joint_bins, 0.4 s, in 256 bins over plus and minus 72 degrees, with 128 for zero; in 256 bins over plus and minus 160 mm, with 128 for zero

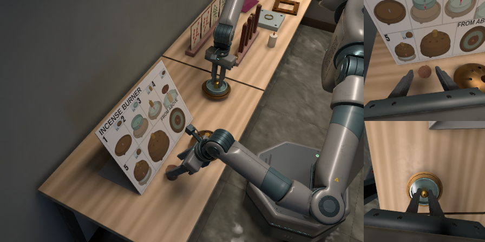R joints 105 6 -122 99 -79 58 15, 543 37 857, 0 0 -100, 95 -32 0, 25. L joints 1 63 8 111 -116 72 6, 574 540 876, 56 -10 -82, -18 -98 0, 75. Torso joints 680. Camera 370 1193 1867, 19 -65 -74, -95 -30 3

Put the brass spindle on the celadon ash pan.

133 125 122 128 133 121 206 1 128 128 128 128 128 128 128 148 127
